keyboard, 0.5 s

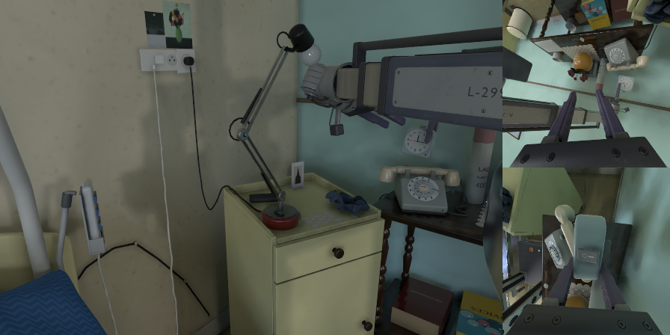R 649 268 1213, -17 98 -7, 65 16 74, 40. L 347 138 832, 85 44 29, -44 29 85, 38. Camera 1243, -1 28 96, 100 2 0

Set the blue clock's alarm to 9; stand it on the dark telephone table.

R> d52 f3 w34 i2 e14 l9 x10
